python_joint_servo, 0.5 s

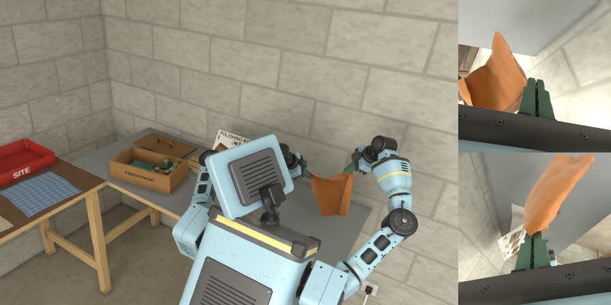R joints 149 28 -78 60 120 -93 -73, 599 -131 363, 17 55 -82, -85 -34 -40, 2. L joints 142 31 -83 97 81 -62 2, 617 34 269, 61 -46 -64, 78 44 43, 2. Torso joints 332. Base. Camera -804 -371 1137, 76 44 -48, 53 -85 6
right.servo_j([2.605, 0.485, -1.353, 1.056, 2.090, -1.621, -1.267])
right.gripper.move(0.002)
left.servo_j([2.472, 0.537, -1.454, 1.693, 1.415, -1.085, 0.038])
left.gripper.move(0.002)
torso.move(0.332)
base.move(0.000, 0.000, 0.000)

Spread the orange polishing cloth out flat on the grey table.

right.servo_j([2.616, 0.422, -1.397, 1.005, 1.940, -1.689, -1.571])
right.gripper.move(0.000)
left.servo_j([2.514, 0.453, -1.464, 1.495, 1.512, -1.209, -0.282])
left.gripper.move(0.000)
base.move(0.000, 0.000, -0.001)
